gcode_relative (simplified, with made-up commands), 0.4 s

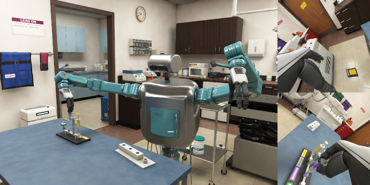R 472 -512 179, 0 1 -100, 51 86 1, 8, tips 15 34 124, 24 58 126, 6 57 126. L 547 429 336, 0 0 -100, -94 -35 0, 96, tips 15 12 123, 21 -106 124, 4 -106 125. Base. Camera 1430 448 508, -88 -44 -17, -45 90 0

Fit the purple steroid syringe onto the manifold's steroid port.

T1 G91 G1 X7.5 Y-2.0 Z-18.5 A0.4 B-0.1 C1.1 S0.0
